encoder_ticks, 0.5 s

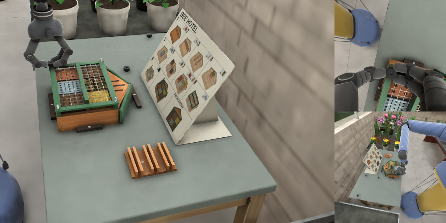R joints 80 51 -112 133 -71 -25 165, 467 -246 90, 0 1 -100, 100 5 0, 15, tips 0 -20 159, 15 17 161, -15 17 161. Torso joints 906. Base. Camera 282 -1409 754, 40 69 -60, 89 -45 7
2960,2630,771,3557,1239,1765,3930,15,0,-20,159,15,17,161,-15,17,161,906,0,0,2048

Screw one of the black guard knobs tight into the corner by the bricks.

2970,2631,758,3556,1250,1766,3425,28,0,-25,158,15,24,160,-15,25,160,907,0,0,2048
